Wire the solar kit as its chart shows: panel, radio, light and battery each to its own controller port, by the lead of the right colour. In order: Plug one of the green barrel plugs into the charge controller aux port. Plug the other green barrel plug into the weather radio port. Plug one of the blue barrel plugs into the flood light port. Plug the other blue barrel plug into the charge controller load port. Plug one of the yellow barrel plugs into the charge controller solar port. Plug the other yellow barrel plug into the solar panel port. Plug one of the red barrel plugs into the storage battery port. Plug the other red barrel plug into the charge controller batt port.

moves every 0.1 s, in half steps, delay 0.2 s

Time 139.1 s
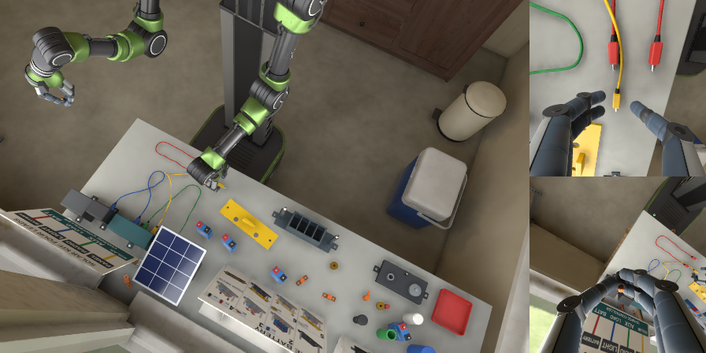C569 R361759403500600497599500517004t500490646i512511646m488512647e420755463 L479847372505600494553502585034t500526646i512475647m488475647e521758420

hold
L502514499502498499500t500499500i500501500m500501500
L503528496504496498500t500492498i500506499m500506499
L503534496504496498500t500496500i500503500m500503500
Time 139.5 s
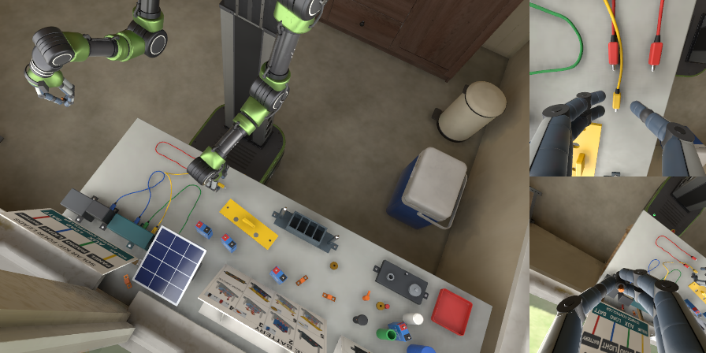C569 R361759403500600497599500517004t500490646i512511646m488512647e420755463 L479848372505600495553502585034t500526646i512475647m488475647e521758419

L503530496t500493498i500505499m500505499
L502520499t500486495i500511497m500511497
Lt500498500i500502500m500502500
Lt500504502i500498501m500498501
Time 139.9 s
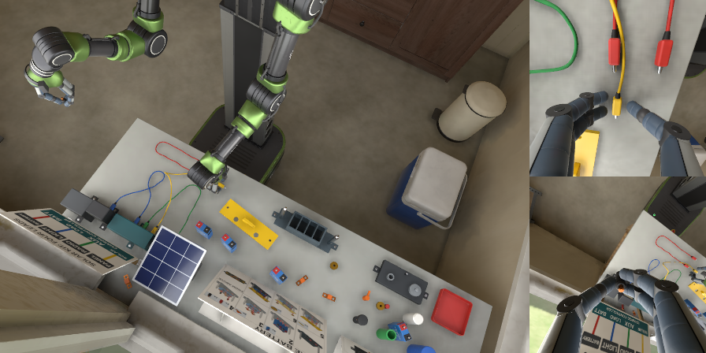C569 R361759402500600497599500517004t500490646i512511646m488512647e420755463 L480853371506600496552500586018t500517644i512482646m488482646e518757416

Lt500507503i500500502m500500502
Li500501502m500503501
Lt500502501i500502501
Li500503501m500505500
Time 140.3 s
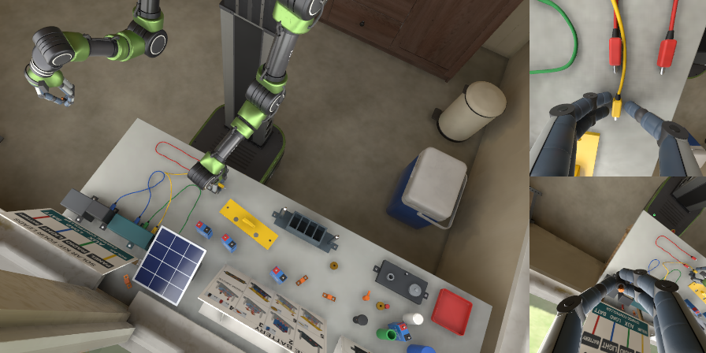C569 R361759403500600497599500517004t500490646i512511646m488512647e420755463 L479853371506600496552500586018t500519645i512484646m488483647e518757416

Li500504501m500505500
Lm500505500
Li500505500m500506500
Li500506500m500506500
Lm500506500
